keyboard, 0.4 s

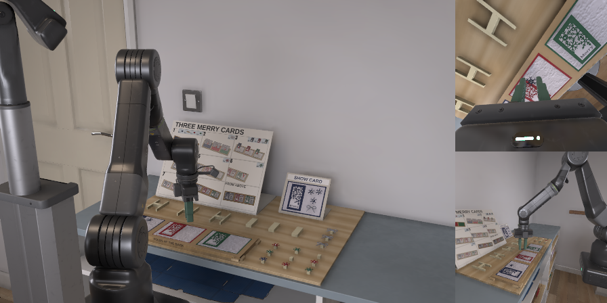R -134 694 1520, 0 100 -1, 23 -1 -97, 22. Base. Camera 756, 0 30 95, 100 2 0

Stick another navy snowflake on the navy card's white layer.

> a82 f11 w39 e6 x2
